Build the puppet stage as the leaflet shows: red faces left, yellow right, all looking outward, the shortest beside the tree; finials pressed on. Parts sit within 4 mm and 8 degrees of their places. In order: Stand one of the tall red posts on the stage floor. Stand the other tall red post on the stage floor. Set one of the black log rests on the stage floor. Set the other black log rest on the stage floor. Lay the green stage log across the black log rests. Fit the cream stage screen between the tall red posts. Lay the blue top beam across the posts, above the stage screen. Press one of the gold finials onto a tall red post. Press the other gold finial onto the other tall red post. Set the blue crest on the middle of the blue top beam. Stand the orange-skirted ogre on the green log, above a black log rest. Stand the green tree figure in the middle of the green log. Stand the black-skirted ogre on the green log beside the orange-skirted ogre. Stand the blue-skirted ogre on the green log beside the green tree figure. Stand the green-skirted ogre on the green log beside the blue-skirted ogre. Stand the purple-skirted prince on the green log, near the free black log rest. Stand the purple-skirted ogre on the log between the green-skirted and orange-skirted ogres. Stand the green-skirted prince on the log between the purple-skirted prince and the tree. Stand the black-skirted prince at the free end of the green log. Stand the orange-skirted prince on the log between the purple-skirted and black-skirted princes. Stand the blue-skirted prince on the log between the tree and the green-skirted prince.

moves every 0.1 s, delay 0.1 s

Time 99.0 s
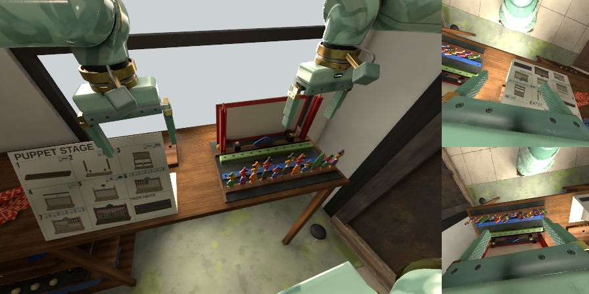C544 R554561336501600499405500469110e613507295 L462560313500600500405500469110e403505270

hold
R500497499 L500498499
R500492499e500493499 L500492499e502488497
R500486499e499484498 L500485499e504478495
R500480498e498476496 L500480499e504474494
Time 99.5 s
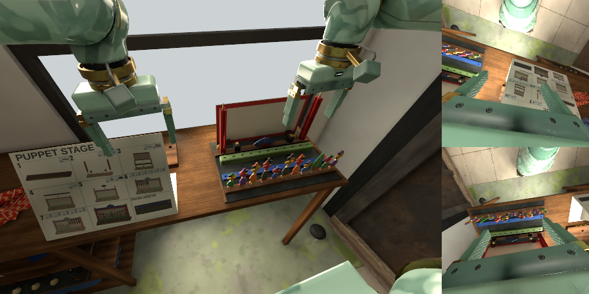C544 R554560337500600499405500469110e613508295 L461560314500600499405500469110e404505270

R500476499e497472495 L500476499e505473494
R500475500e497471495 L500475499e504473494
R500478500e497472495 L500478499e503476496
R500480500e497472495 L500480500e502479497
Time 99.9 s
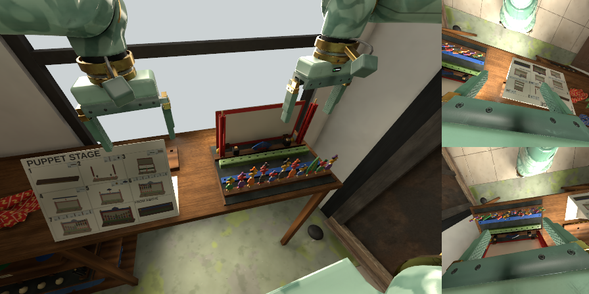C544 R553559339500600499405500469110e611505296 L461558316500600499405500469110e405502270

R500480499e497471495 L500481500e502479497
R500480500501500500500e496470494 L500480500e502478497
R500480500e496472495 L500480500e502479498
R500480499e497475497 L500481499e502480498
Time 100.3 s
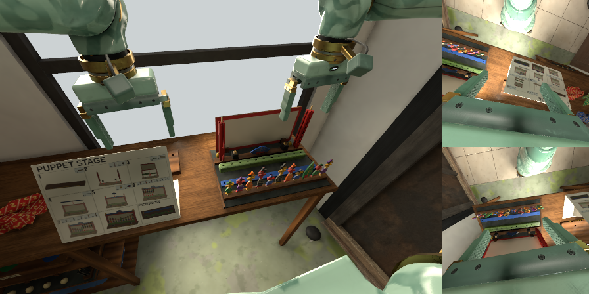C544 R552559340500600500405500469110e609501295 L460558317500600499405500469110e406501270

R500481500e497475497 L500481499e501480498
R500481500e496473497 L500481500e502479498
R499480499e496474497 L500480500e502479498
R499480499e498478498 L500480500e502480498
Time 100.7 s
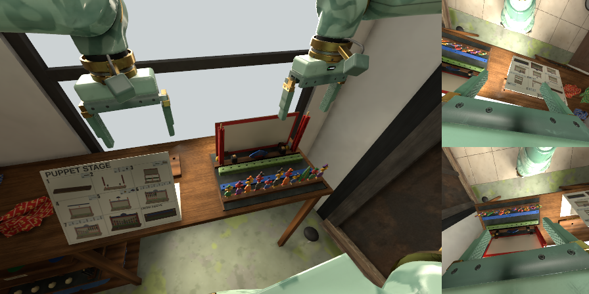C544 R552559342500600500405500469110e606497295 L460559319500600499405500469110e406499270

R500482500e499481500 L500482500e501481499
R500487500e500482501 L500486500e500482500
R500493500e500488501 L500493500e500488500
hold
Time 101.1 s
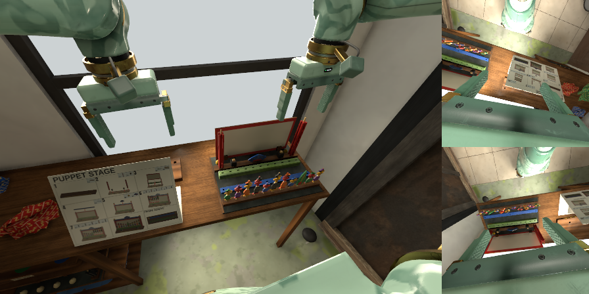C544 R551561343500600500405500469110e606497296 L460561320500600499405500469110e407500271

hold
hold
hold
hold
R502502507500505500460e500505505 L501502503500505500460
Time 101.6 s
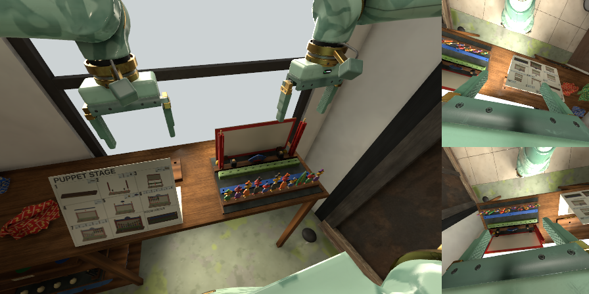C544 R551561342500600500405500469110e606497296 L460561320500600499405500469110e407500271

R503505515500511500460e500511511 L501505507500511500460
R504507519500515500460e500515513 L502507510500515500460
R504507520500517500477e500517513 L502507511500517500474
R504506518500518500500e500517512 L502506509500518500500
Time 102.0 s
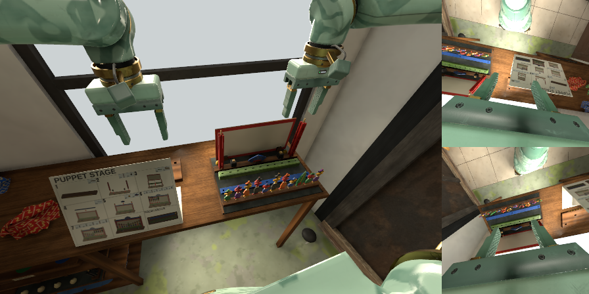C544 R553564348501600500401501483066e606501300 L460563323500600499401500483070e407503274

R504505515500519501500e500516511 L501505507501518501500
R503505514500519501500e500516510 L501505507501518500500
R503505514500518500500e499516510 L502505507500518500500
R503506515500518500500e498514509 L502505507500518500500
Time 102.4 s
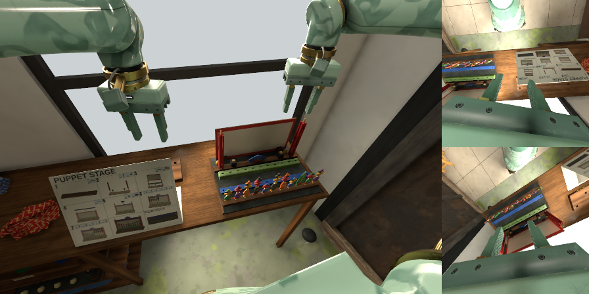C544 R554566356500600499401500512052e605508305 L461566327500600500401500512052e408509277

R503505514501518500500 L501505507500518500500
R503504513501518500500 L501505507500518500500
R502504513500518500500 L501505506500518501500
R502505513500518500500 L502505506500518500500
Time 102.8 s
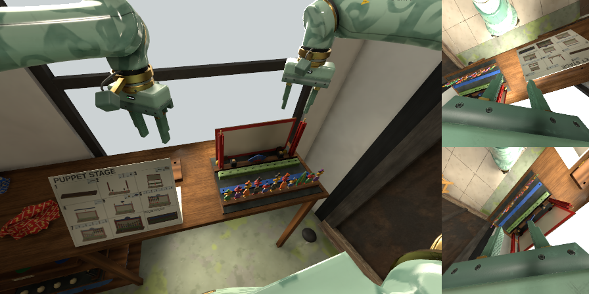C544 R556569362500600500408500539052e604512308 L461568330500600499408500539052e409514280

R503505514501518500500 L502505507500518500500
R503505514501518500500 L502505507501518500500
R503504514500518500500 L501505507501518500500
R503505515500518500500 L501505507500518500500
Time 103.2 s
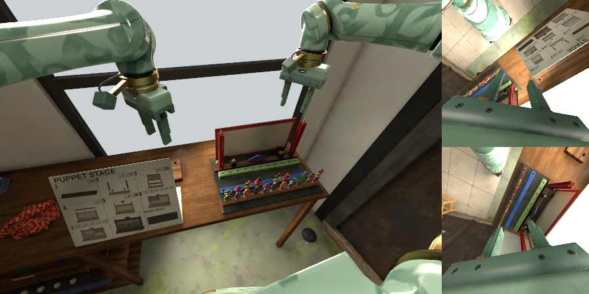C544 R557571369500600500425501566052e599514312 L462571333500600500425500566052e411520283

R503505516501518500500 L501506508500518500500
R504506518501518500500 L502506509500518500500
R504507519500518501500 L502506509500518500500
R504506518500515501500 L503507509500516500500
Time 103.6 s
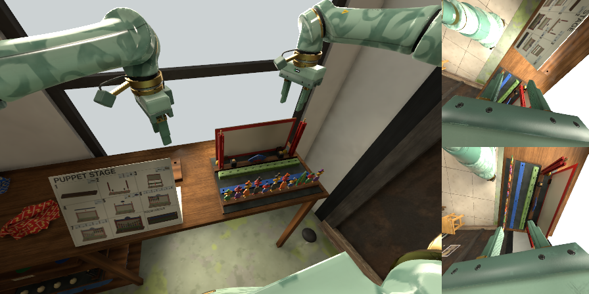C544 R559574376500600500444500583052e596516315 L463573337500600500444500583052e413524285

R504505515501512500500 L502506508501512500500
R502503509501507499500 L501503504501506500500
hold
hold
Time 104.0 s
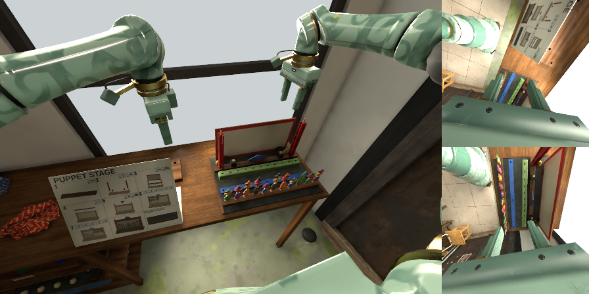C544 R560576383500600500460500592052e592518318 L464576340500600500460500591052e416528286

hold
hold
hold
hold
B503499499
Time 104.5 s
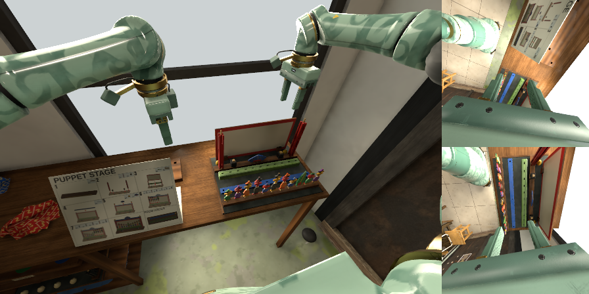C544 R560576383500600500460500592052e592518318 L464576340500600500459500591052e416528287

B506497497
B508495495
B511494494
B513493493
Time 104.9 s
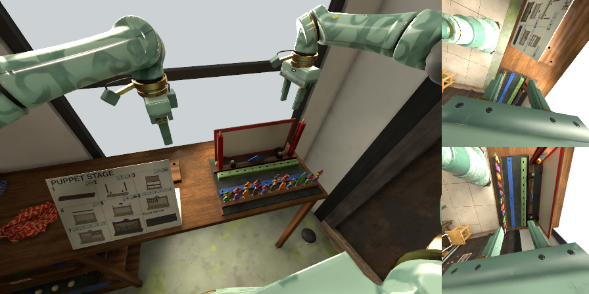C544 R560576383500600500460500592052e592518318 L464576340500600500459500591052e416528287

B515491492
B518490491
B520489490
B521488489
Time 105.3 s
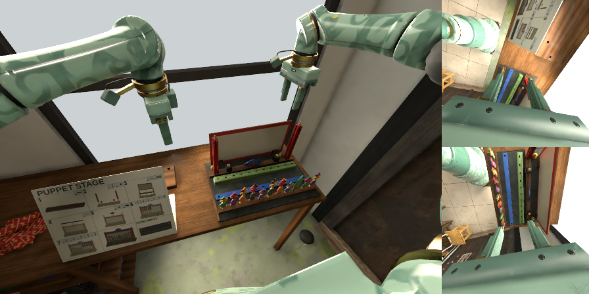C544 R560576383500600500460500592052e592518319 L464576340500600500459500591052e416528289

B523487488
B524487487
B525486487
B525486487
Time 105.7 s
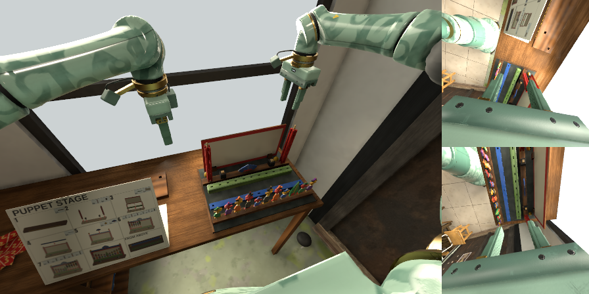C544 R560576383500600500460500592052e593518319 L464576340500600500459500591052e416528289

B525486486
B525486486
B525486487
B524487488
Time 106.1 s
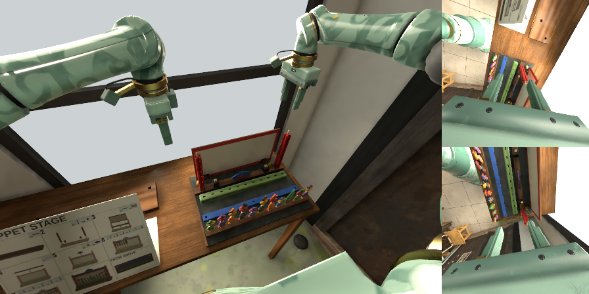C544 R560576383500600500460500592052e592518318 L464576340500600500459500591052e416528287

B522487488
B521488489
B520489490
B518490490
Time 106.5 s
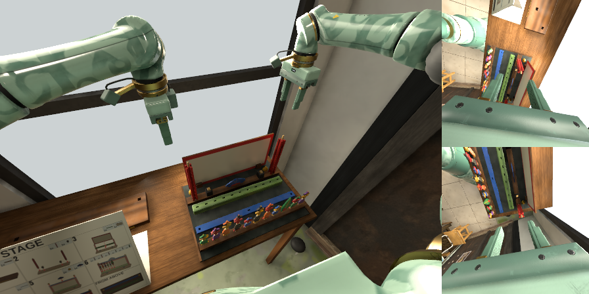C544 R560576383500600500460500592052e592518318 L464576340500600500459500591052e416528286

B516491491
B513493493
B511494495
B508495496
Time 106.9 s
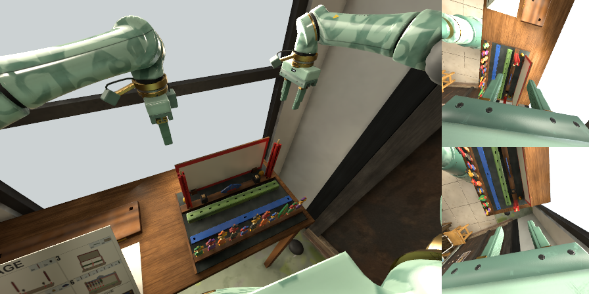C544 R560576383500600500460500592052e592518317 L464576340500600500459500591052e416528286

B506497497
hold
hold
R499499498
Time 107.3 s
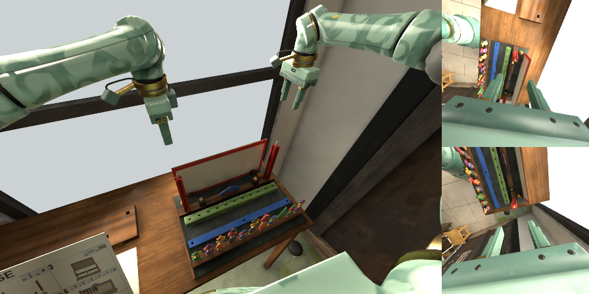C544 R560576383500600500460500592052e592518318 L464576340500600500459500591052e416528286

hold
hold
hold
hold
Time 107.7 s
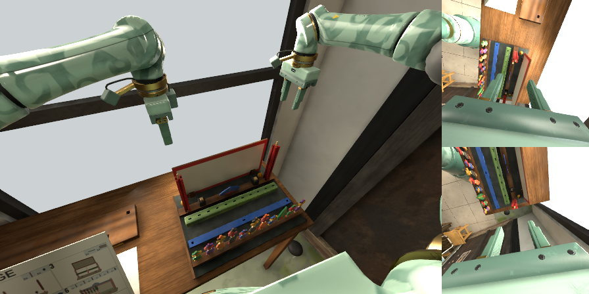C544 R560576383500600500460500592052e592518318 L464576340500600500459500591052e416528287

hold
R500502499 L500502499
R500514499 L500514499
R500529499 L501529500
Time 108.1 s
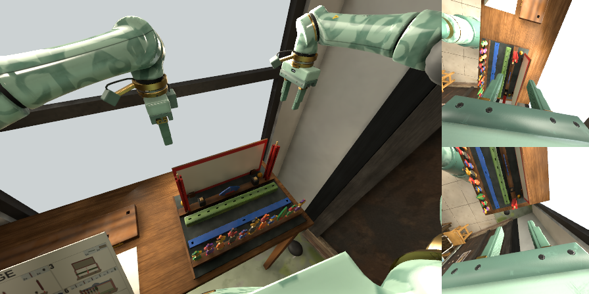C544 R560577383500600500460500592052e592518318 L464576340500600500459500591052e416528287

R501542499 L500542500
R501551499 L500550500
R500554498 L501553500
R501553498500500500500 L501553499500501499500
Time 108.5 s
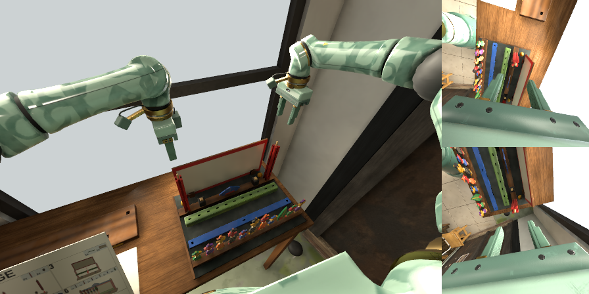C544 R560598382501600500460500592052e593529320 L464597340500600500459500591052e415543287

R501552498 L500553499
R500552498500500500500 L500553500
R500551499 L500550500
R500546500 L500545499
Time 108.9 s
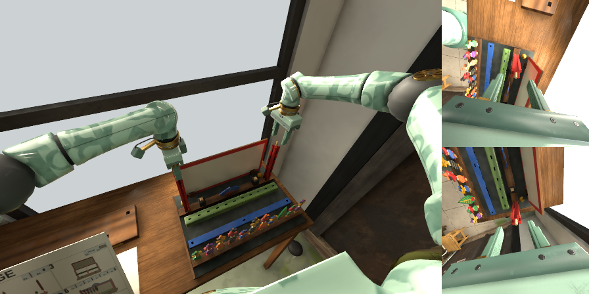C544 R560621381501600499460501592052e590541322 L464621340501600499460501592052e418558286

R500533500 L500533499
R500520499 L500520499
R500509499 L500509499
hold
